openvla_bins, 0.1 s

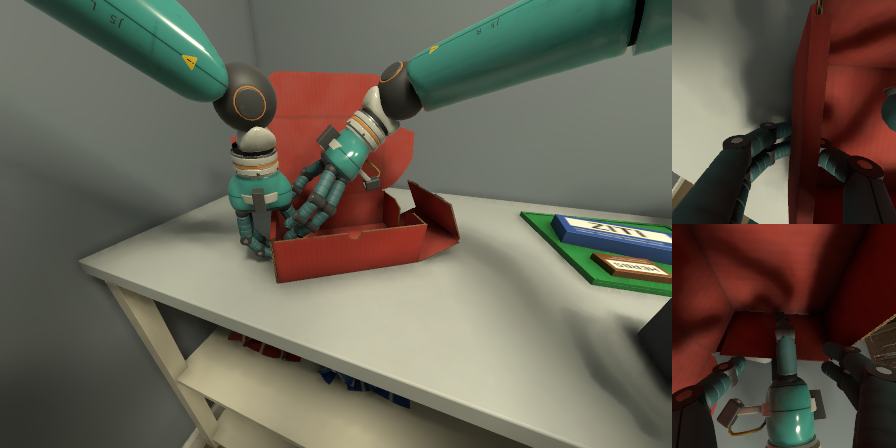R -68 -25 368, -69 69 21, 28 53 -80, 83, tips 0 -51 146, 12 50 147, -12 49 146. L -117 43 400, -4 81 59, 98 -9 20, 3, tips 0 22 142, 12 3 144, -12 3 143. Base. Head 0 28. Camera 1068, 0 -88 -47

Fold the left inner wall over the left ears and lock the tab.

127 128 127 128 127 128 170 128 128 128 128 128 128 128 128 128 128 128 128 128 128 128 0 128 128 128 128 128 128 128 128 128 128 128 128 128 128
